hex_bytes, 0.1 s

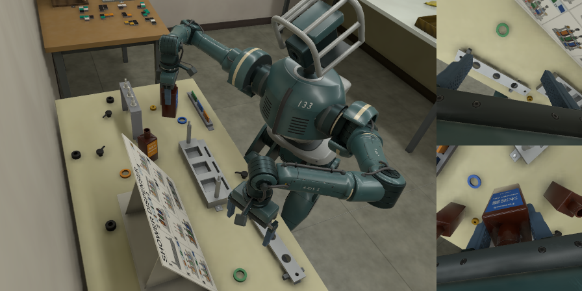R -107 798 1070, 0 100 0, -9 0 -100, 51. L 151 786 521, 0 100 0, -74 0 68, 110. Base. Camera 995, 6 69 72, 100 -9 0

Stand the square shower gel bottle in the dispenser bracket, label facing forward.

82D8297E17FD80D7D696E800800800800800800000800800800
